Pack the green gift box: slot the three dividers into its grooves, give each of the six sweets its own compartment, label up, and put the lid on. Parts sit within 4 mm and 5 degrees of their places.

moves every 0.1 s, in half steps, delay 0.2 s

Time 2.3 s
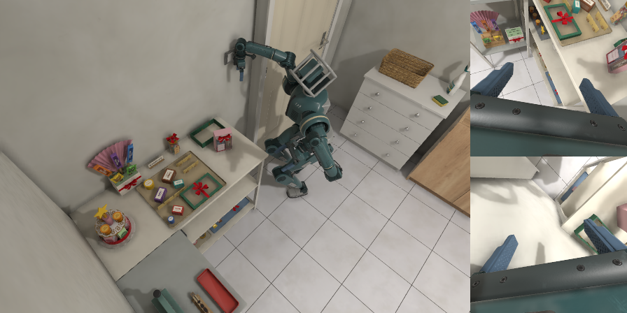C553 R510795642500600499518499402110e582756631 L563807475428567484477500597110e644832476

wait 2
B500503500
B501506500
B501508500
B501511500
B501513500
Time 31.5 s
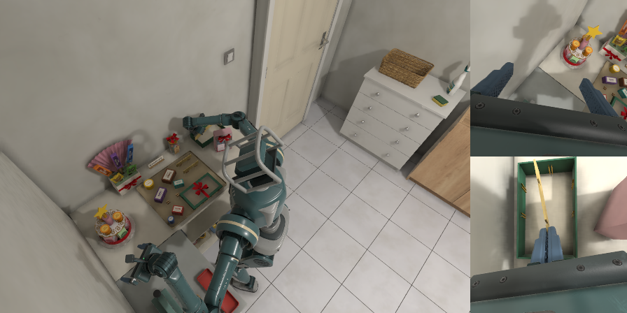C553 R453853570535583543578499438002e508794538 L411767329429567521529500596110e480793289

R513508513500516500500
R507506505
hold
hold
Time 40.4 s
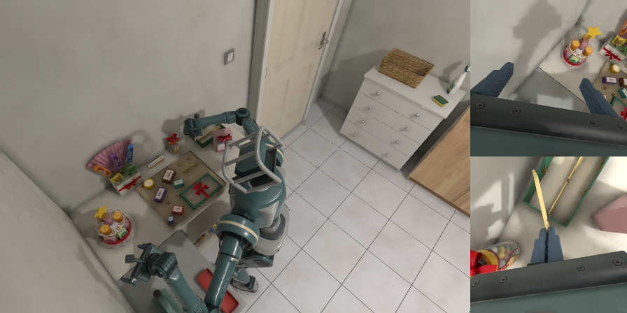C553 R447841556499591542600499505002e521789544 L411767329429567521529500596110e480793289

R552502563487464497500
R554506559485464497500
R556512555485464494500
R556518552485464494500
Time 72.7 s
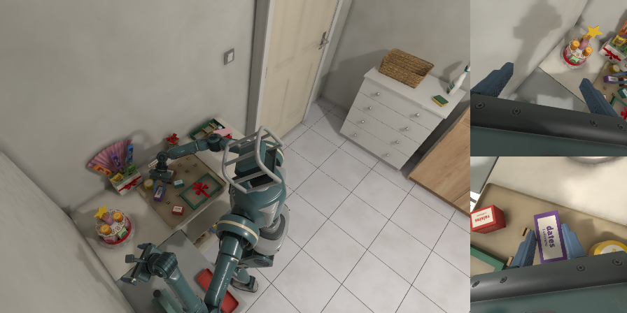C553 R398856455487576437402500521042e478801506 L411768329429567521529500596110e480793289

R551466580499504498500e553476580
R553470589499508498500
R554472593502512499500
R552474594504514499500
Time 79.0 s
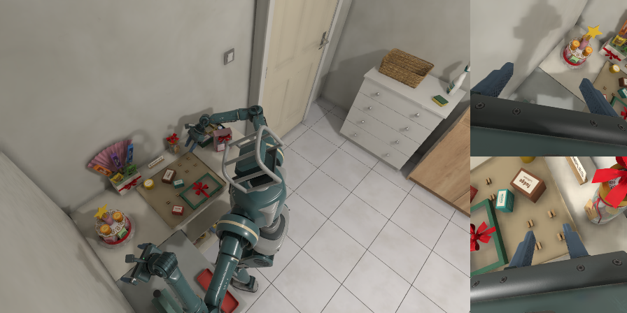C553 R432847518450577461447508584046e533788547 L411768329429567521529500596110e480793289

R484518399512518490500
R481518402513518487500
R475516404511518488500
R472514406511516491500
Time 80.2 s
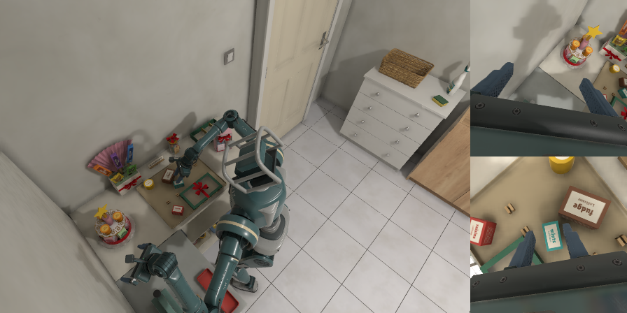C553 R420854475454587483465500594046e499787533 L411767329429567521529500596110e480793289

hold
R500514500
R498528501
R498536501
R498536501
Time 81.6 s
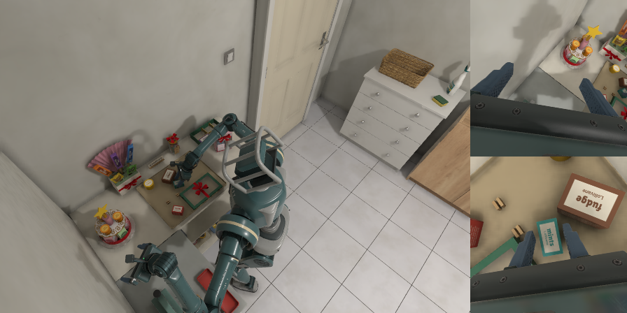C553 R420864475454587483465500594037e498792532 L411767329429567521529500596110e480793289

hold
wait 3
R500484500
R501468502
R505456509500504500500
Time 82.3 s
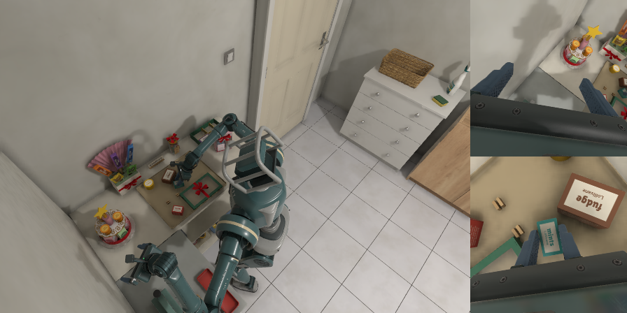C553 R420862475454587482465500594033e498792532 L411768329429567521529500596110e480793289

R511456522500508500500
R521460550498518501500
R531468578498526504500e562478537
R535472598499532508500
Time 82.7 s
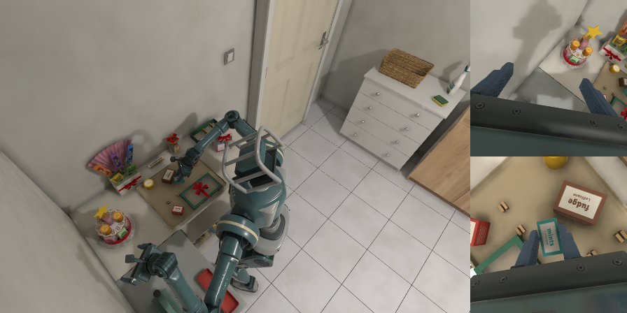C553 R422854480452587485472501596033e503788536 L411768329429567521529500596110e480793289

R532474608499534511500
R529476611497534513500
R526474613499534514500
R523474616500534510500
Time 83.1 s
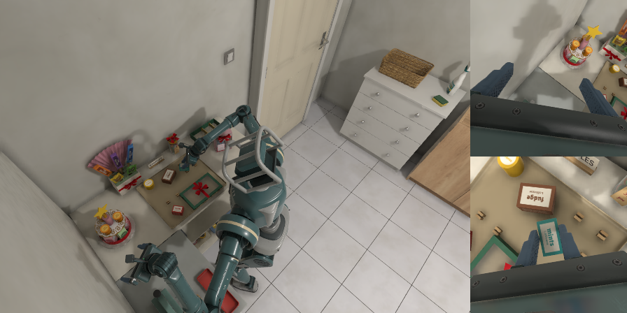C553 R430848505442582499499501600033e521786544 L411768329429567521529500596110e480793289

R520476616501534507500e563488513
R519478617501534504500
R520478616501534502500
R520482616499534496500
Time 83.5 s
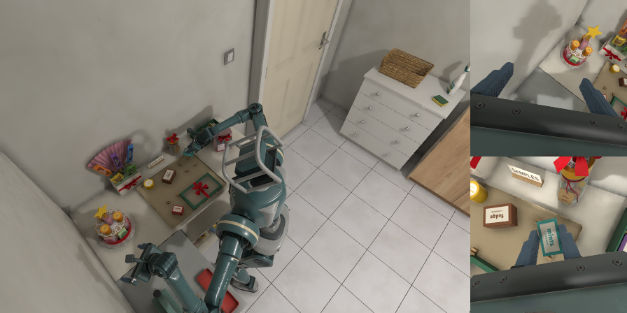C553 R434843527440579512520501598033e535784547 L411768329429567521529500596110e480793289

R520484616498534491500
R526488616497534490500
R530492615495534488500
R536498613494534489500e506490501 Le500500500
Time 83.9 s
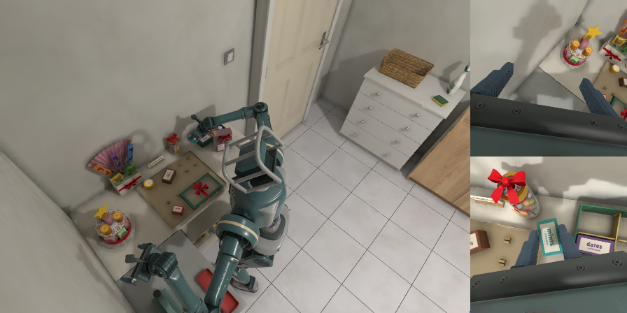C553 R439840552448582525544500590033e540784548 L411768329429567521529500596110e480793289

R541502609494534489500
R550508607496534493500
R556516602497530497500
R565524594499518498500
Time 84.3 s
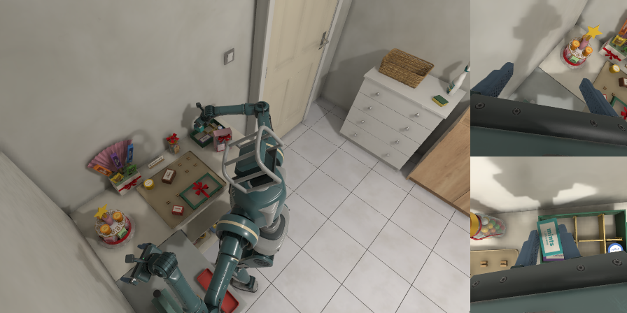C553 R449841578463587534567500574033e542783548 L411768329429567521529500596110e480793289

R567530585
R566534570
R560532557
R545528538
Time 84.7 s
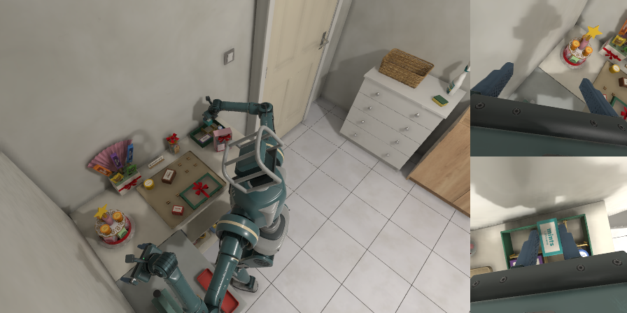C553 R461846593465587535571500571033e549785548 L411767329429567521529500596110e480793289

R531522521
R515512509
R505504503500502500500
hold
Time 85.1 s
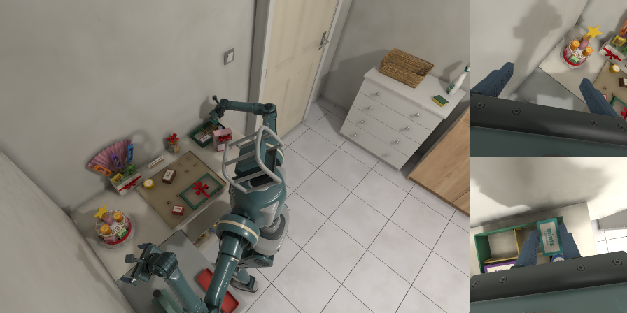C553 R468851599465587535571500571033e553786547 L411767329429567521529500596110e480793289

hold
R500506503
R501514507
R499522506
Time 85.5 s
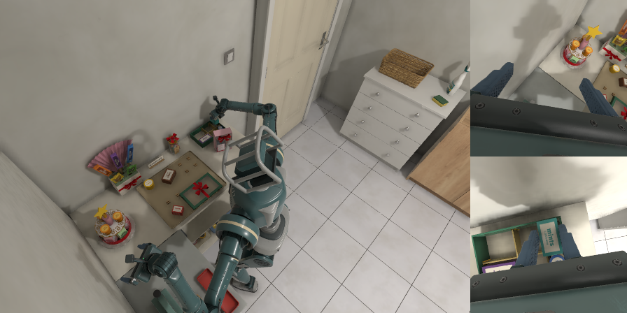C553 R468852600465587535571500570033e552786547 L411767329429567521529500596110e480793289

R500526503
R499528498502500499500
R499526498503500497500
R497522497506500495500
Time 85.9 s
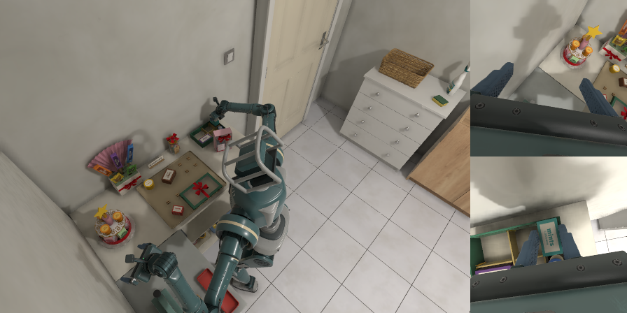C553 R468857600466587536571499570033e551787547 L411767329429567521529500596110e480793289

R497518497510500490500
R496516495511500488500
R496516495511500488500
R497514497510500490500e483496501
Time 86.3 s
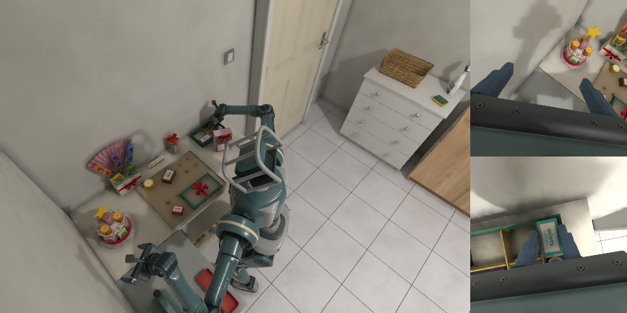C553 R468861599472586542571489570033e548788548 L411767329429567521529500596110e480793289

R497510497509500492500
hold
hold
hold
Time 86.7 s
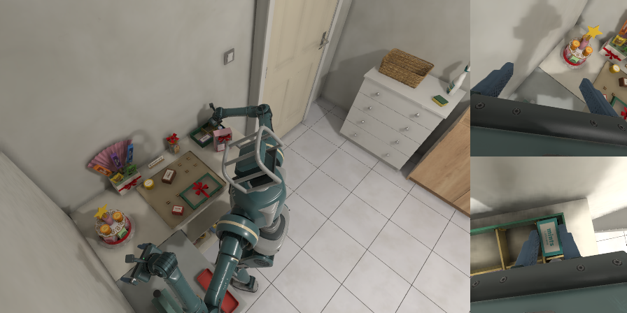C553 R467863599476585546570482569033e545787548 L411768329429567521529500596110e480793289

R500500500500500500504
hold
hold
hold
R500486500
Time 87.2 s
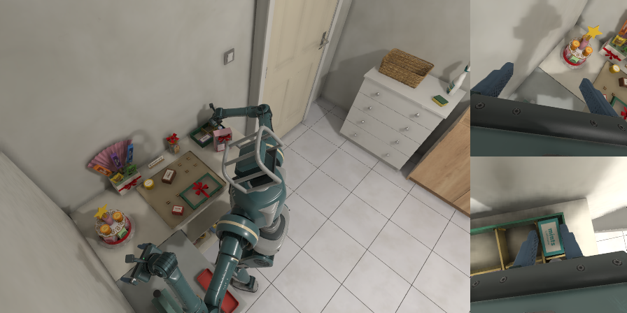C553 R467863599476585546570482569037e545787548 L411767329429567521529500596110e480793289

R499468498
R490450488
R477440472499500498520
R463430452
R455428436
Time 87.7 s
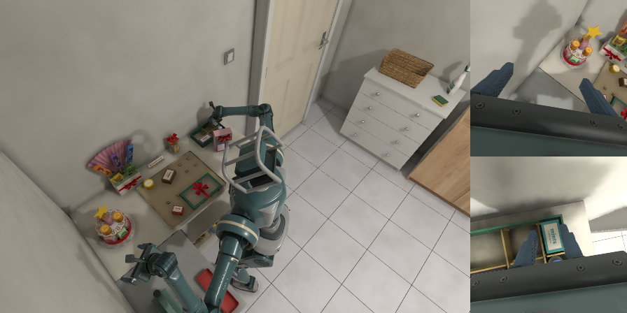C553 R465854596476585546570482569038e546786548 L411767329429567521529500596110e480793289

R453436422
R456448412
R458460402500494503500
R460472395502488506500e483488498
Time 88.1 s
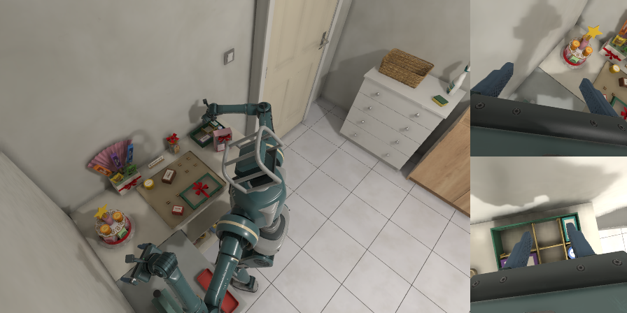C553 R457841583476586546570482569057e542783548 L411768329429567521528500596110e480793289

R462484391502484509500e484492500
R465492389505482512500e480496498
R469502388504482515500e480500498
R471506386504482515500
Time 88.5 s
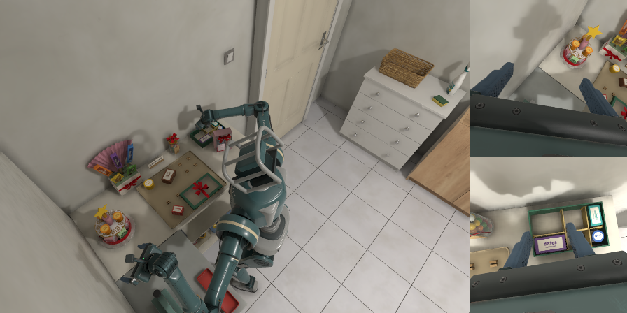C553 R447836558466583545563485576057e539781548 L411767329429567521529500596110e480792289

R471510386504482515500
R474514387504480515500
R477516387501480514500
R478518386499480511500e448508491
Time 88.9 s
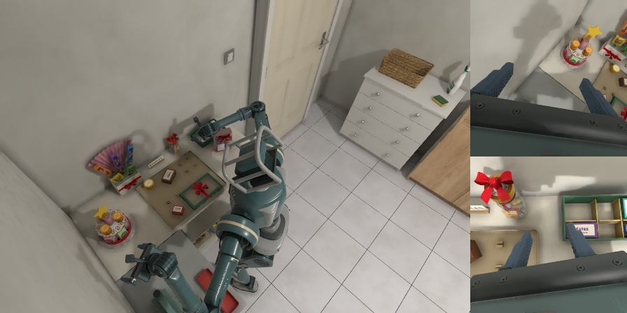C553 R442838533451576542554488583057e532783547 L411768329429568521529500596110e480793289

R480520384497482505500e436506485
R480522384497482503500e431510482
R483524385494480499500e427512475
R484522383493480495500
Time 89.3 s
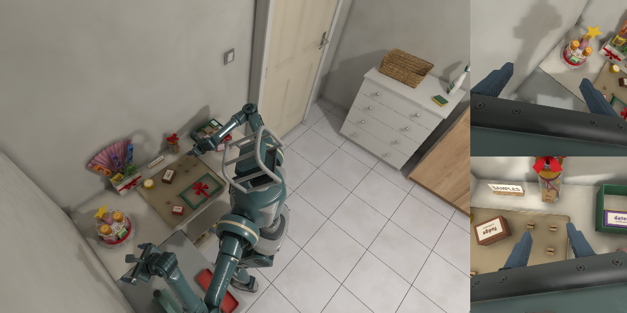C553 R437842509442574534543492590057e519785544 L411767329429567521529500596110e480793289

R484522383492482494500
R483522385492482491500
R483522385492482491500e422512450
R483520385492480491500e424508443
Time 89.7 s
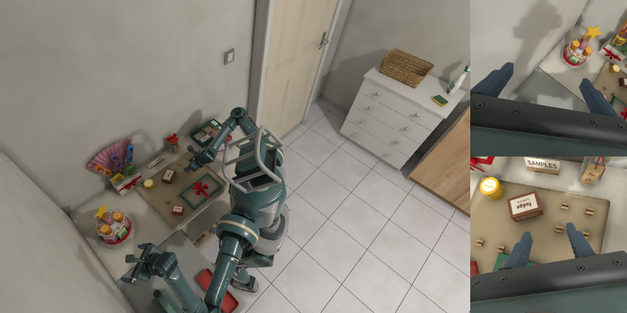C553 R434846484441578522530495595057e503789536 L411768329429567521528500596110e480793289

R481518383493480495500e429510439
R480516384495484497500
R478512386496488498500
R478512389497492500500
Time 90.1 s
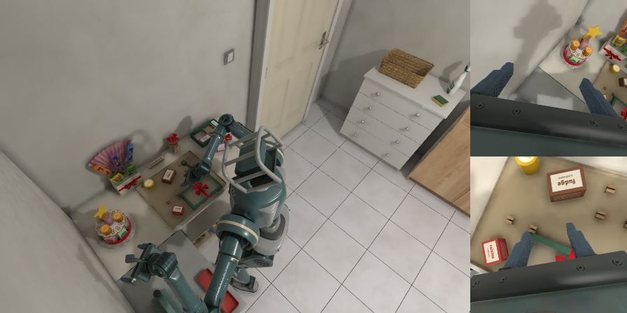C553 R430850462443581512518498598057e487791522 L411767329429567521528500596110e480792289

R481510399
R483508413e456512422
R486506436e470504442
R488506458
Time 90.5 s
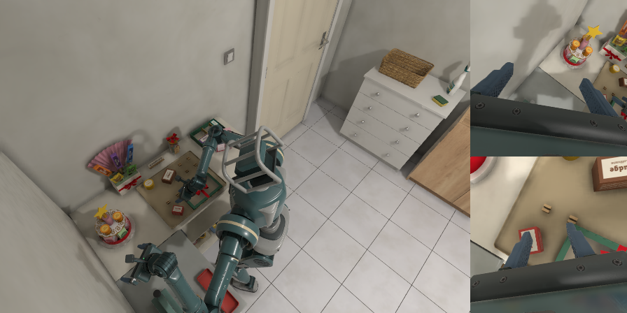C553 R426853440443582508513500599057e476795505 L411768329429568521528500596110e480793289

R493504479
hold
hold
hold
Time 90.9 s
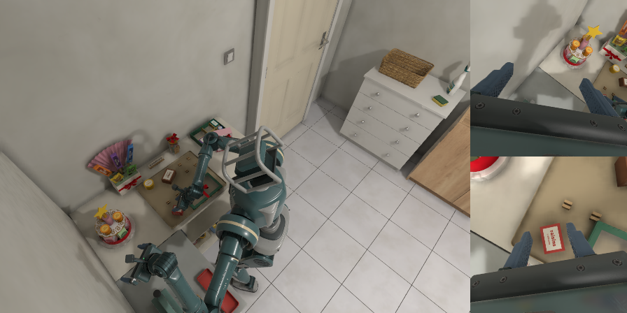C553 R424854432443582508513499599057e473796499 L411767329429567521529500596110e480793289

R501514502
R501528502
R501536502
R501534502
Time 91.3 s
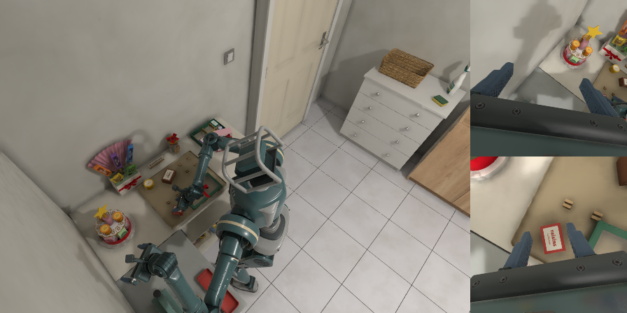C553 R424857432443582508513500599057e473798499 L411767329429567521529500596110e480793289

R500532500
R500528500
R500516500
hold
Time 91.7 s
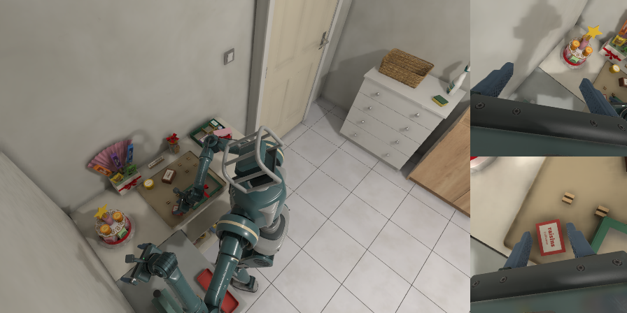C553 R424863432443581508513500599057e474801499 L411767329429567521529500596110e480793289

hold
R500500500501500502483
hold
hold
